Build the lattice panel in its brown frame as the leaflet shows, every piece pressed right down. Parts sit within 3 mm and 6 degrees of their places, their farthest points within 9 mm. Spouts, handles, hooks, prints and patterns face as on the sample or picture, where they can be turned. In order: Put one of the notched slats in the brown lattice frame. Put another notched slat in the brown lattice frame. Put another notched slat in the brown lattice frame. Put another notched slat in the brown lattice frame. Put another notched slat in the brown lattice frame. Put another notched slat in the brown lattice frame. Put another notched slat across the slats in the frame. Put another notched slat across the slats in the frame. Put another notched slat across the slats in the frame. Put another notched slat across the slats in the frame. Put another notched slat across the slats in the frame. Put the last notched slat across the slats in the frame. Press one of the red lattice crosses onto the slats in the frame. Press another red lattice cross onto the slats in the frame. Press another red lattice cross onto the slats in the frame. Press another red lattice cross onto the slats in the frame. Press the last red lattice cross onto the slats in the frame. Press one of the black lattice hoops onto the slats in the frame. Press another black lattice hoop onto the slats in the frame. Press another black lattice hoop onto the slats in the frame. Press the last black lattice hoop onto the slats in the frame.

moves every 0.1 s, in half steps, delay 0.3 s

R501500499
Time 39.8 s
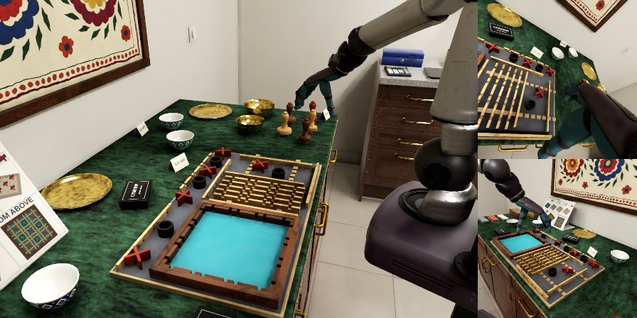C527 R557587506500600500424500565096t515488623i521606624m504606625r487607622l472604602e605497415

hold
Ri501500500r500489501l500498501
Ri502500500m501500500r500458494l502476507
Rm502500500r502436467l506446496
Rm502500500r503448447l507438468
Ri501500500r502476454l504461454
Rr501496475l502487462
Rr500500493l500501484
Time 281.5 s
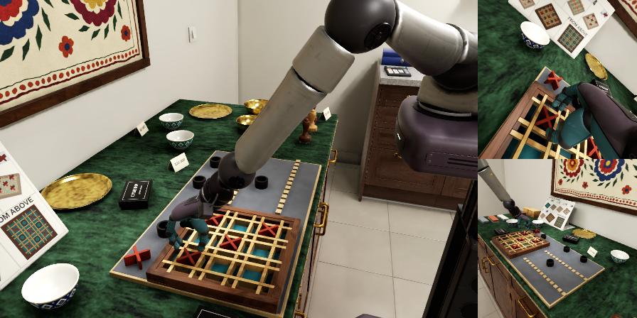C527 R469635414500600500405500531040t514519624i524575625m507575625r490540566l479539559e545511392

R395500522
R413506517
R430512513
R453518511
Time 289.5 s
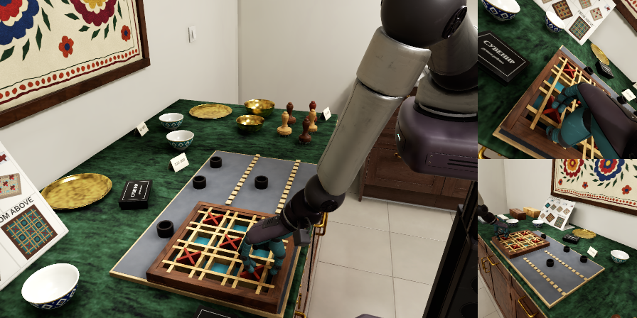C527 R512641400499600500404500529032t515522624i524570625m506570624r490540563l479539559e560506377

R507490502i499505502m500503504
R505478502m500503504
R503472503i500504501
R501476504i500501500
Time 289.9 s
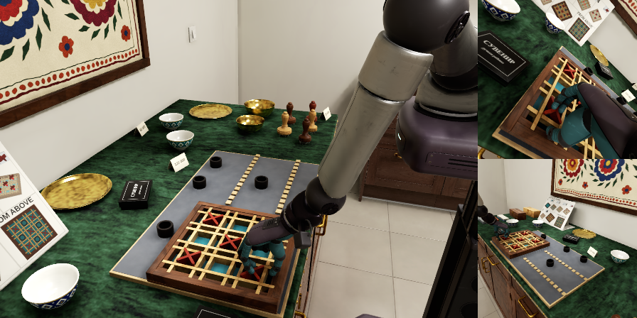C527 R512642400498600500404498529032t515522624i524569625m506570623r490540565l479539560e560508376

Ri500499499m500499499
hold
Ri500498500
R503498501m500499499
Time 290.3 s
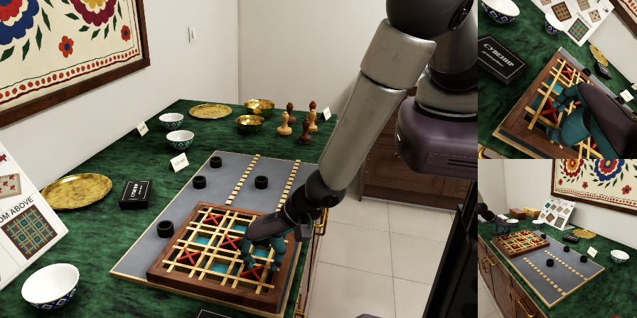C527 R512638400500600500404500529035t515522624i523573626m506573627r490540565l479539560e561504377

hold
R503492509t500488500i500512500m500512500
R503480526t500487500i500514500m500514500
R504474556
R506478590500502500500
R510486618500504500500
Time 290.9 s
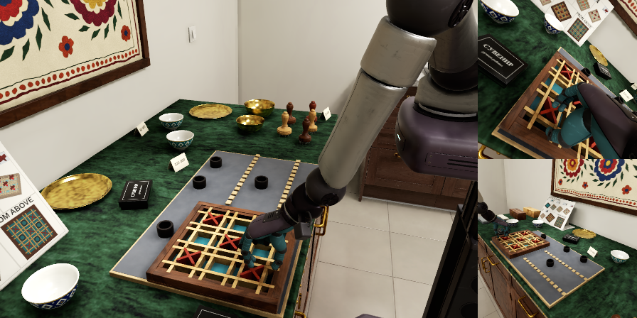C527 R513637401500600500404500529044t515517624i523576626m506576625r490540566l479539560e561503377

R511494634
R512496641498504501500
R512498643498504501500e432502617
R512498643500506500500
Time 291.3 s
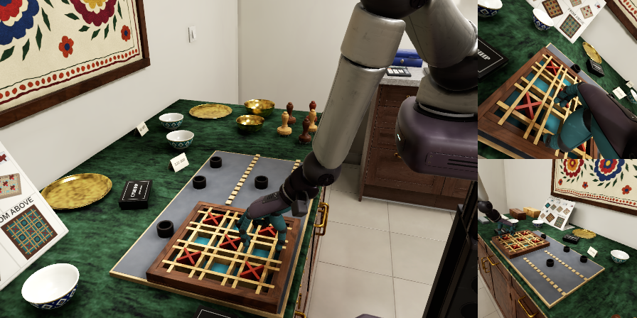C527 R513634416500600500405500530060t515510624i523584626m506585625r490540566l479539560e554498388

R513500644500506500500
R511500645500506500500
R512500647
R512498647500504500500
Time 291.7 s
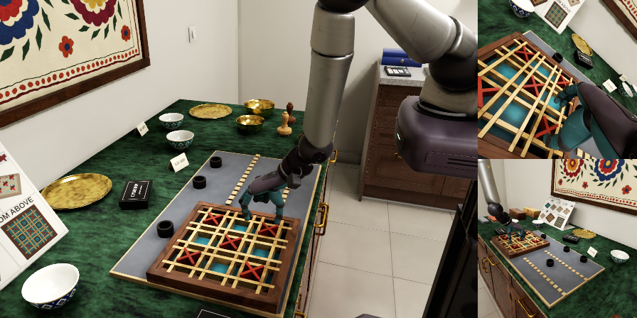C527 R515634440500600500405500533060t515509624i523584626m506585625r490540566l479539560e542498407

R513498644501506502500e486506624
R513498644e495508619
R513498644500506500500e503508618
R510498641e511506615
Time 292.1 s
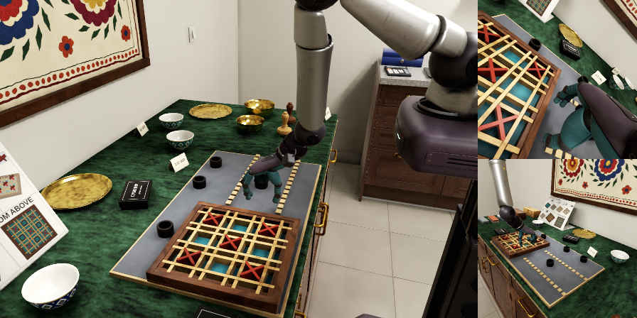C527 R516634464500600500406500535060t515509624i523584626m506585625r490540566l479539560e536499430

R510500635500504500500
R510506620500504500500
R510512601
R508516574
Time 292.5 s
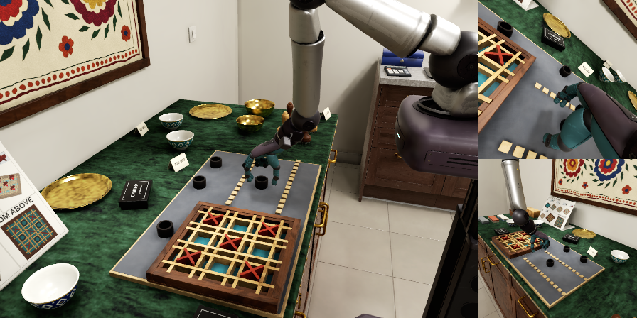C527 R518634488500600500407500538060t515509624i523584626m506585625r490540566l479539560e536500450

R505520549
R503518525
R502512510
hold
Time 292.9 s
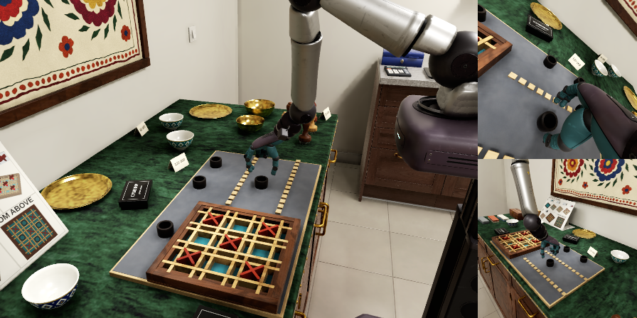C527 R519636505500600499408500539060t515509624i523584626m506585625r490540566l479539560e539502465

hold
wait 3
R504500499
hold
hold
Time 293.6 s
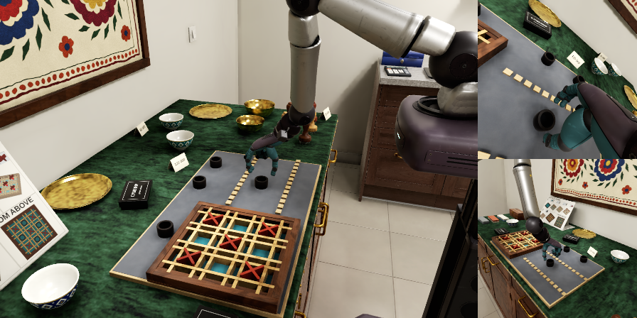C527 R519638507500600500408500539060t515509624i523584626m506585625r490540566l479539560e539505468

hold
R499516498t500507500i500496500m500495500
R497532497
R497540497m500495500
R499534498t500504500i500495500m500495500
R502522499t500503500i500495500m500495500
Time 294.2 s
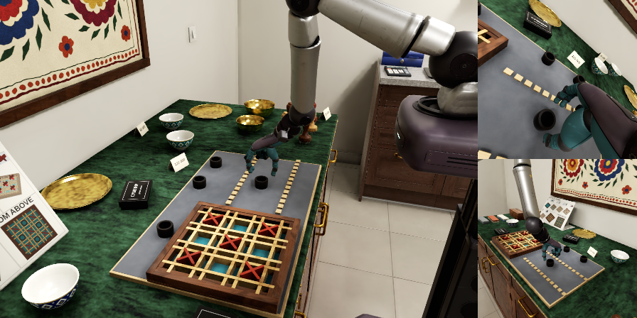C527 R519639507500600500408500539058t515510624i523584626m506584625r490540566l479539560e539506468

Rt500503500i500495500m500495500
Rt500503500i500494500m500495500
Rt500504500i500494500m500495500
Rt500499500i500494500m501500500
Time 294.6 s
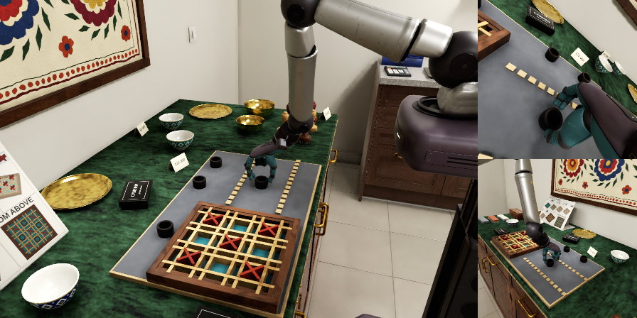C527 R518645506500600500408500539047t515517624i523579626m506578625r490540566l479539560e537511468

Rt500504499i500498499m500499499
Rt501512498i500495499m500495499r500501498l500500498
R502496499t502520496i499493498m500492498r500500497l501500497
R502486499t501516497m500493498
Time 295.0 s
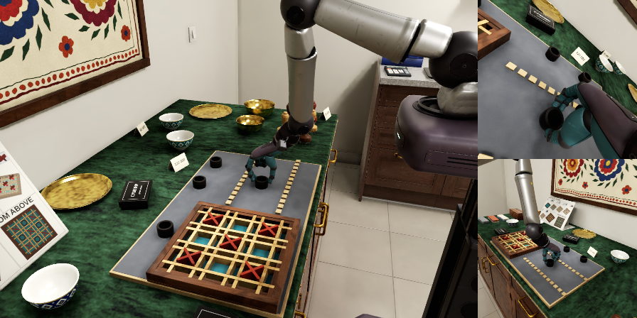C527 R519645506500600500408500539040t515518625i523573626m506573626r490540566l479539560e537512468

R502472499r500500497l501501497
R503452501r500500497e510458488
R503438497t501515497m500493498l500500498e517442483
R498432473t502516497i499492498r500500497l500500498
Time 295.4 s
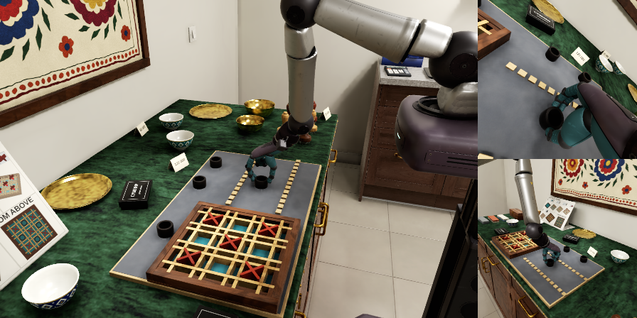C527 R519645506500600500408500539038t515520624i524573625m506573625r490540563l479539557e537511468

R497436441l500500498
R494454404m500492498r500501497l500501498
R493474377t501517497l500501498
R493490360
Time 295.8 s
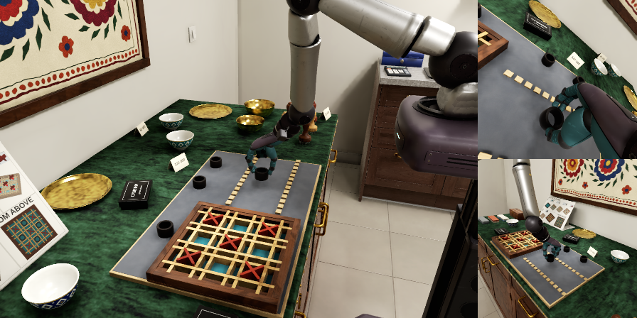C527 R519636505500600500408500539038t515520624i524572625m506573625r490540560l479540554e539503466

R491496356t501518496i499491498r499501499e486494369
R493498355l500501499e492498362
R493500355t502519496m500491497r499501499e502498361
R493500355r500501499
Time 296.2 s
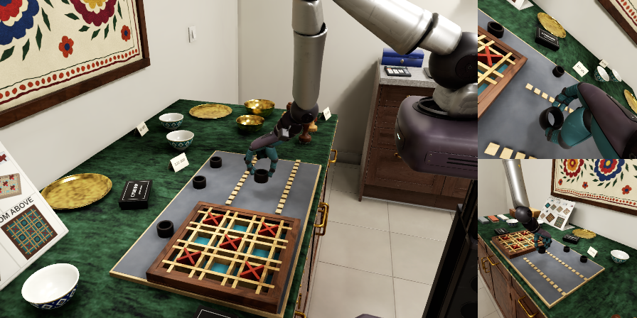C527 R517630487500600500408500539038t515520624i524572625m506573625r491541557l479541552e539496451

R493500355
R493498355
R493500355
R493502362
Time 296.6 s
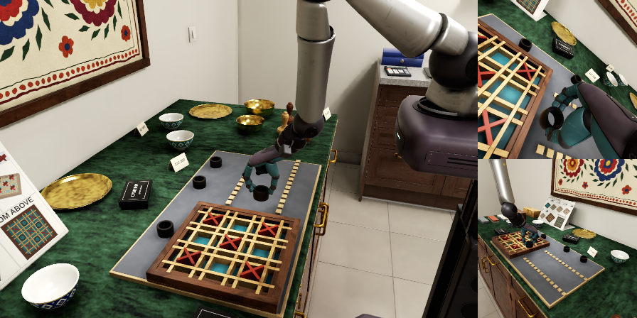C527 R515630463500600500408500539038t515520624i524572625m507573625r490542556l478542551e538495427

R494506370
R496516391
R496526414
R500532447
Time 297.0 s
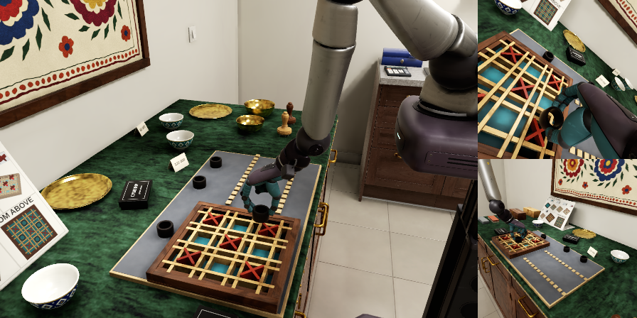C527 R514630438500600500408500539038t515520624i524572625m507573625r490542556l478542551e545495405

R500532472
hold
R501510497
hold
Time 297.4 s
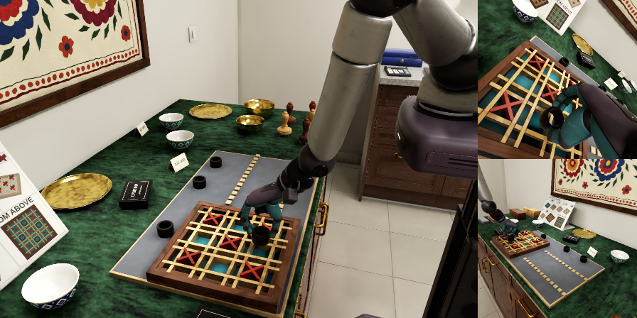C527 R513634422500600500408500539038t515520624i524572625m507573625r490542556l478542551e552499390

hold
hold
hold
hold
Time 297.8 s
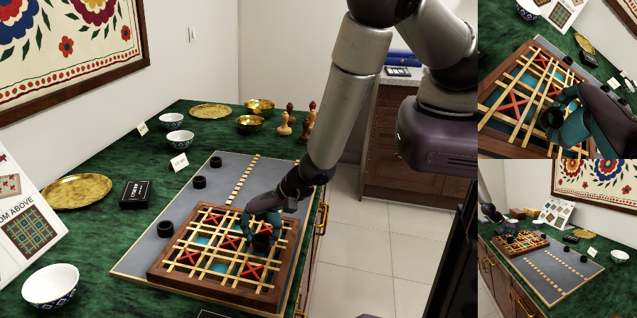C527 R513637421500600500408500539038t515520624i524572625m507573625r490542556l478542551e551502389

hold
R501498504
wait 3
R503502501499500496500
R503506501497500492500
R503510501
R503514501
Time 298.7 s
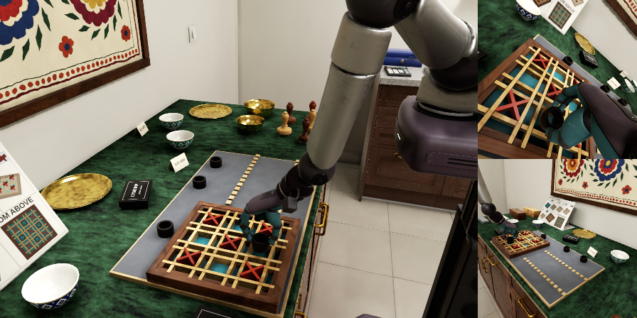C527 R512637421500600500408500539038t515520624i524572625m507573625r490542556l478542551e551502389

R503518501
R503522501
R503526501
R503530501
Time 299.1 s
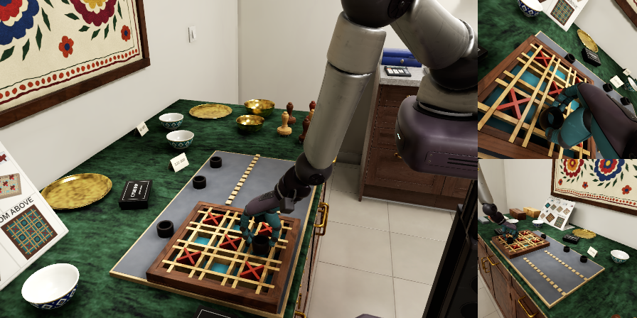C527 R513639421503600499408504539038t515520624i524572625m507573625r490542556l478542551e549502391

R503526501e494528489
hold
hold
hold
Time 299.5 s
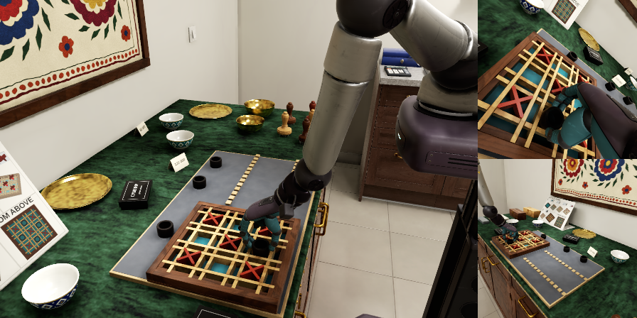C527 R512642421503600499408504539037t515519624i524572625m507572624r490542556l478542551e548506391

hold
R503504501t500510498i499496499m500496499
R503498501t500501500i500500501m500499500
R503494501t500498500i500502500m500502500
R503488501t500496500i500505500m500504500
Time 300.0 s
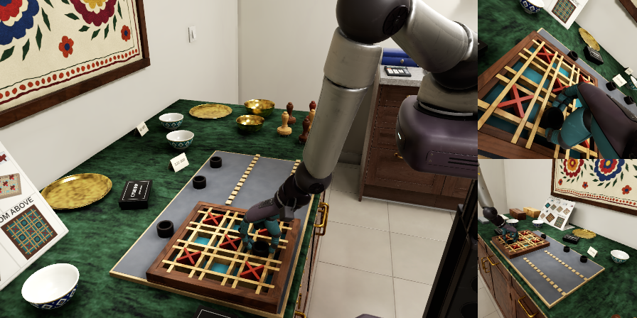C527 R512643421502600499408503539038t515519624i524572625m506572624r490542556l478542551e548507390

R505476502t500496500m500504500
R505464502i500503500m500503500
R505468502t500499500i500502500m500503500r500498503l500500502
Ri500502501m500502501r500498506l501498505
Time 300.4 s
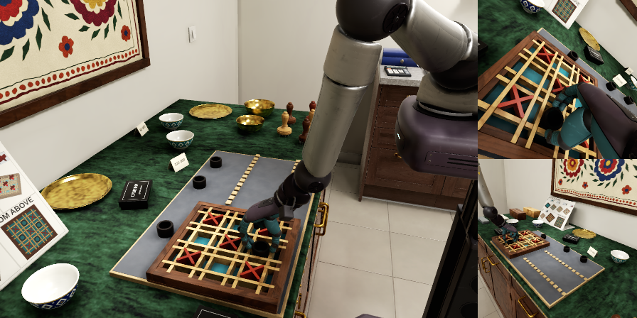C527 R512643421503600499408504539042t515516624i524574625m506574624r490542556l478542551e548506390

Ri500502501m500502501l500498503
Rl501498505
Ri500501500r500500502l500499504
Rr500500502
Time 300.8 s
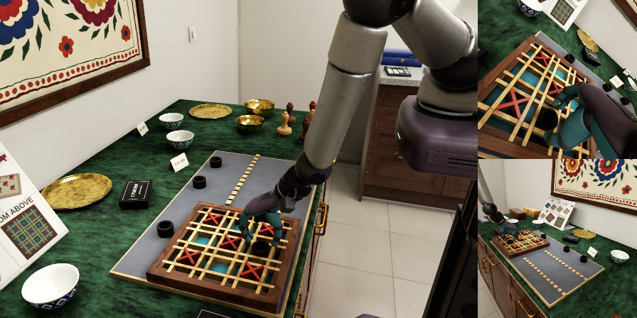C527 R513638421503600499408504539049t515514624i524577625m506578625r490540559l478541553e550502390

R503500501501500502500t500513500i500488500m500488500r500500504l500500502
R503500501502500506500t500512500
R503502501503500508500t500511500i500489500
Rt501511498i499495499m500495498r500501500
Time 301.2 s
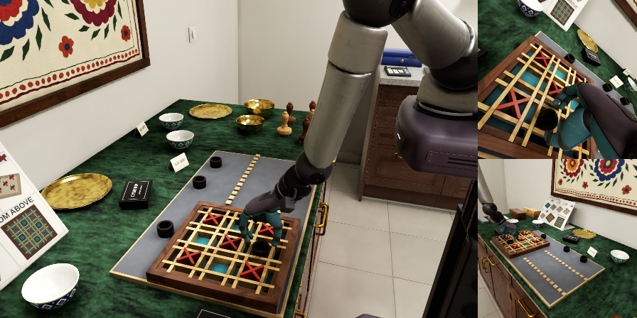C527 R513638421503600499408504539050t515514624i524579625m507579625r490540563l478539558e550501390

R503502501t500502500i500499500m500499500r500500501
R503504501t501508498i499494499m500495499r500500499
R503506501t501517494i499489497m499490497r500500497l501500497
R503510501t499498501i500501500m500501501r499500500l501500501
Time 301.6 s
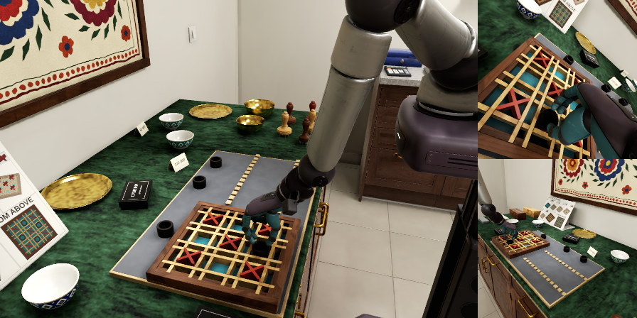C527 R513638421500600500408500539022t516529624i523566625m507566624r490540566l478539559e551503388

R503516501i501505501m500504501r500500501
R503520501l500500502
R503524501
R504528500t500496501i500503501m500502501
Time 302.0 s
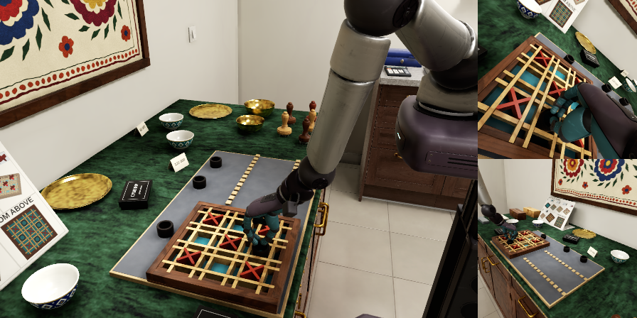C527 R513639421500600500408500539010t516536622i523561624m506562624r490540565l479539558e550504388

R504528500500500500500
R504530500t501496501i501503501
R504520500t501495501
R504504500i501504501
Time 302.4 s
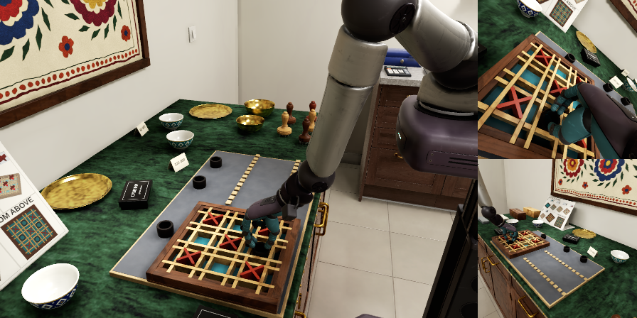C527 R512641421500600500408500539020t514530624i523565625m506566625r490540566l479539560e549506388

R504490500t501495501
R504480500t501494502
R503474501t501497501
Rt500501500i500499500
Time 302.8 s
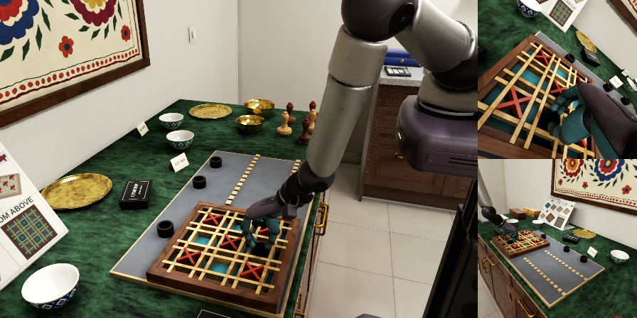C527 R512641421500600500408500540021t515529624i524565625m506566625r490540566l479539560e549506388

Rt500503499i500498499
hold
hold
hold
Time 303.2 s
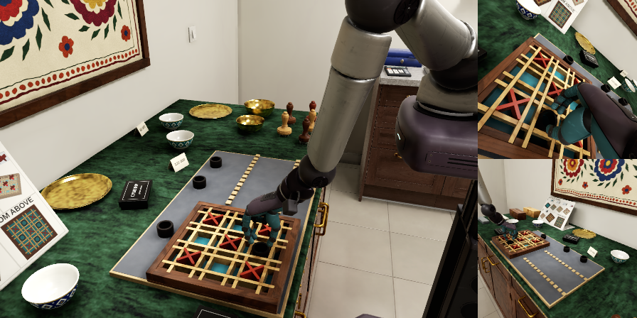C527 R513638421500600500408500539027t515525625i524568626m506567625r490540566l479539560e551503388

R498486518t500494500i500507500m500506500
R492476537t500482500i500518500m500518500
R483474570
R477482598500502500500
R472490621
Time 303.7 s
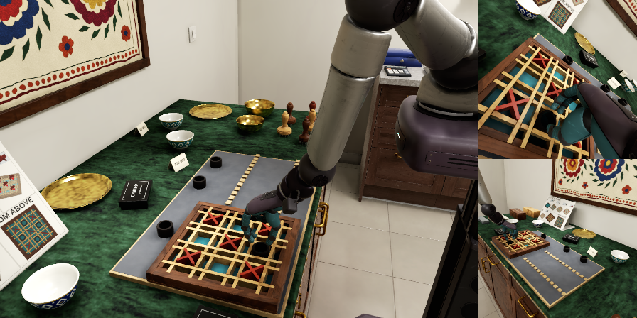C527 R513638421500600500408500539026t515526624i524567625m506568626r490540566l479539560e551503389

R468494631e449498617
R465496637500502500500
R465498637500504500500
R466498638
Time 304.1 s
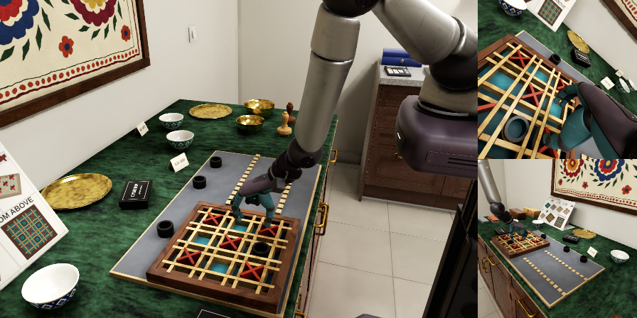C527 R508634438500600500408500540060t515509624i524584625m506584626r490540566l479539560e544499402

R466498638501504502500
R466498638
R466498638
R468498638500504500500
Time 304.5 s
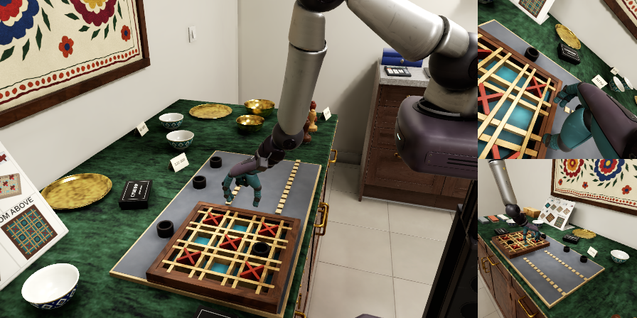C527 R502634458500600500409500541060t515509624i524584625m506585626r490540566l479539560e537499424

R466498638
R466498638
R466498638501502502500
R468498638501504502500
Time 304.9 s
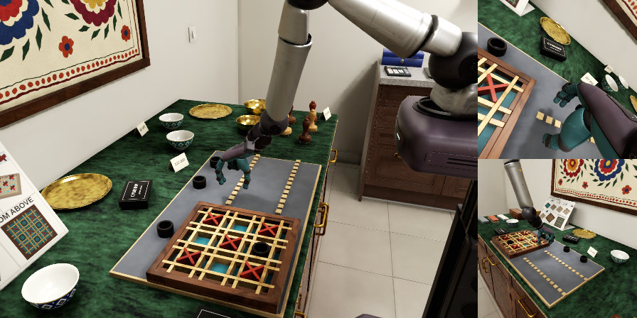C527 R496634481500600500410500543060t515509624i524584625m506585626r490540566l479539560e536500446

R467498636
R465498637
R465498637498502501500
R468500631
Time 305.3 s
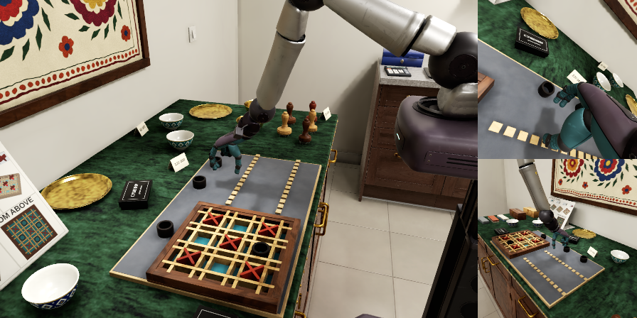C527 R489634507500600500410500545060t515509624i524584625m506585626r490540566l479539560e541502468

R470500622501504502500
R477504605
R480510584
R489516557
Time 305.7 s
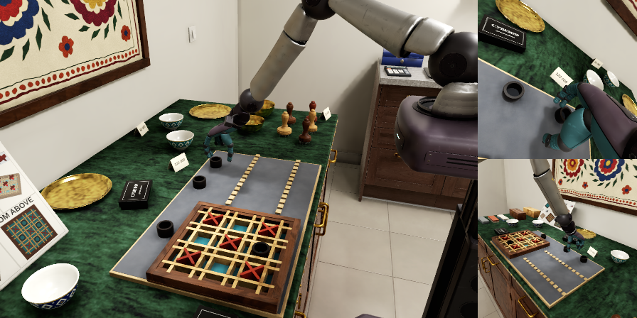C527 R483635529501600499411501545060t515509624i524584625m506585626r490540566l479539560e553510493

R494518534
R499514513
hold
hold
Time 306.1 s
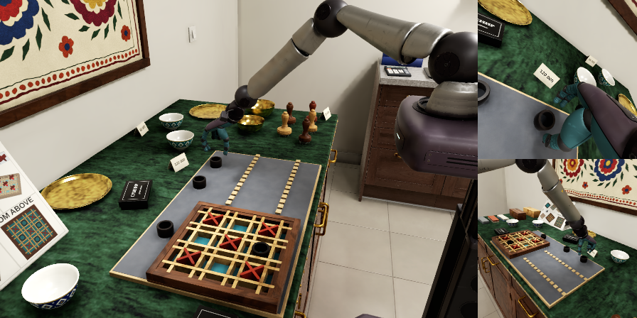C527 R480637543500600500411500547060t515509624i524584625m506585626r490540566l479539560e564523507

hold
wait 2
R500498496
R500498494
hold
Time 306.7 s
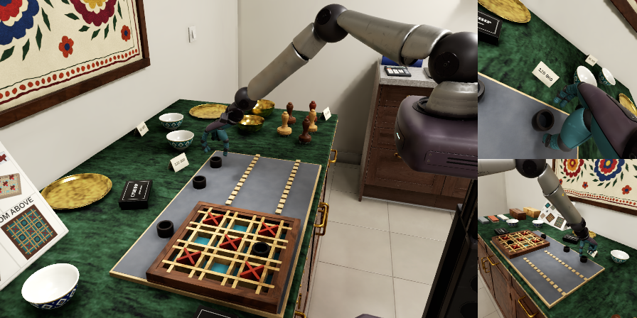C527 R480638544500600500412500547060t515509624i524584625m506585626r490540566l479539560e565526509

hold
hold
R500514496t500506500i500495500m500495500
R500530494i500494500
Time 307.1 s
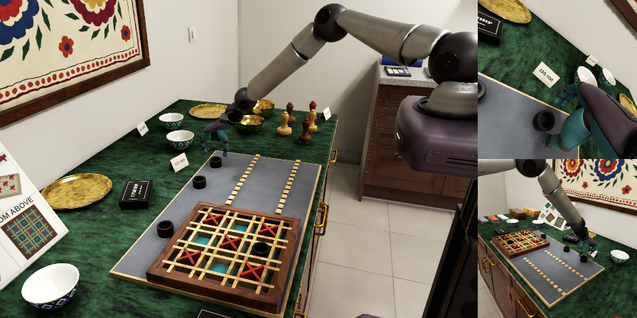C527 R479638544500600500411500546060t515509624i524584625m506585626r490540566l479539560e565526508

R499540492t500506500m500495500
R500536496t500504500i500495500m500495500
R501522497t499504500i500495500m500495500
Rm500494500
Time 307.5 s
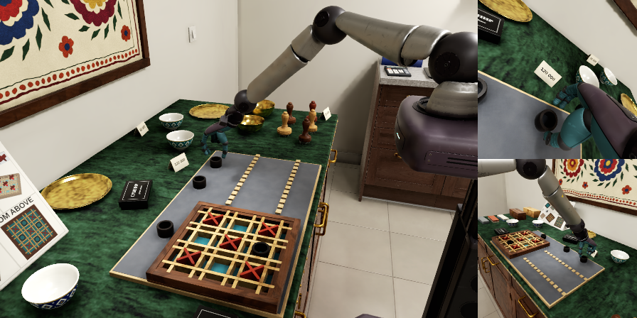C527 R479641543500600500411500546051t515514624i524579625m506580626r490540566l479539560e564527508

Rt500504500i500495500m500494500
Rt500504500i500496500m500494500
Rt500499500i500496500m500499499
Rt501507499i499498500m500497499r500500499l500500499
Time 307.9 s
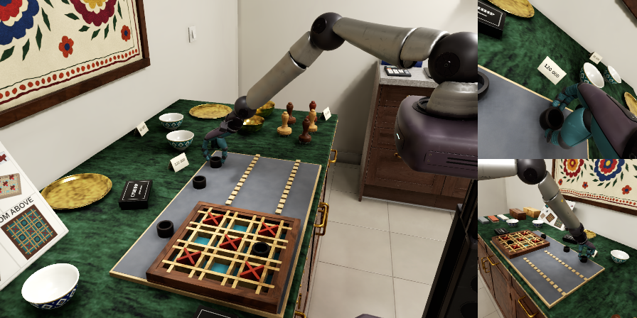C527 R479645543500600500411500547042t515517624i524574625m506574626r490540566l479539560e563531508

Rt501516497i499495499m500494497r500500497l500500497
Rt502523495i499493498m500491497
R502488499t501521496i499492498r500500497l501501497
R502472499i499490498m500489497r500500497l501501498
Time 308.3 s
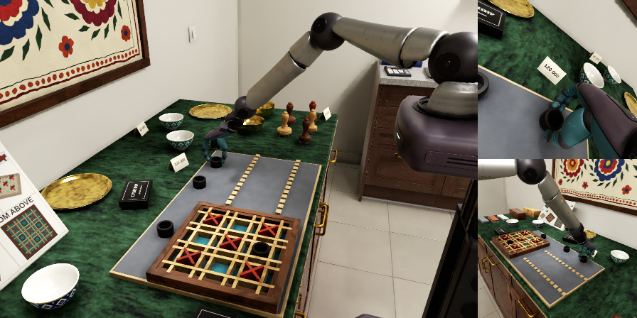C527 R479645543500600500411500547040t515517624i524572625m506573625r490540566l479539559e563531507

R502450499t501520496l501501498e513466506
R502436493r500500497l500500498
R505430475
R513438448r500500497l500500498
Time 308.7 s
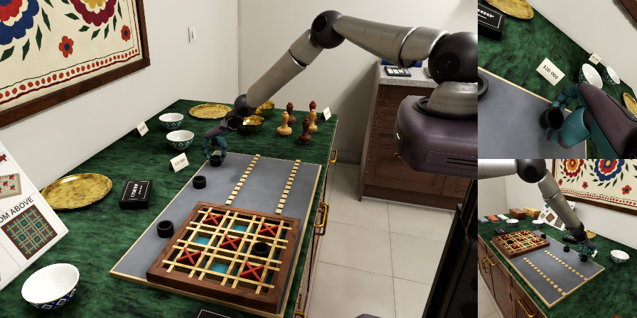C527 R479643543500600500411500547038t515519624i524572625m506572625r490540562l479540556e563530508

R519456412
R524474387499500498500r500501498l500501498
R529486372
R531492371
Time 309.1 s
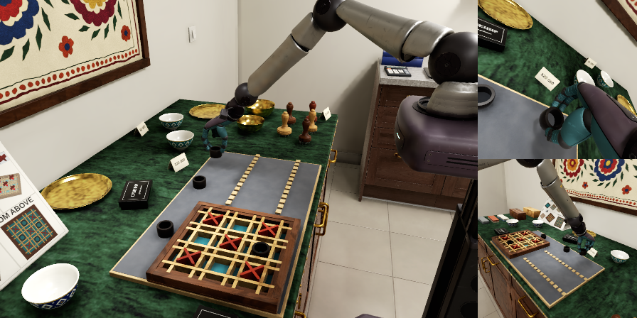C527 R480633540499600500412499547038t515519624i524572625m506572625r490540559l479540554e563519505

R533494370r499501499l500501499
R532496373
R531498371
R531498371r500501499
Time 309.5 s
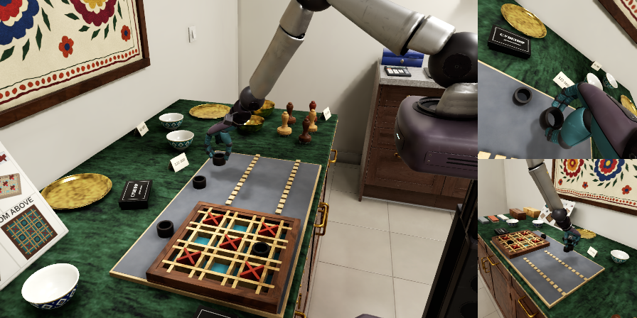C527 R484630517500600500411500546038t515519624i524572625m506572625r490541557l478541552e548504483

R530498369500500500500
R530498369
R532500369
R533500370
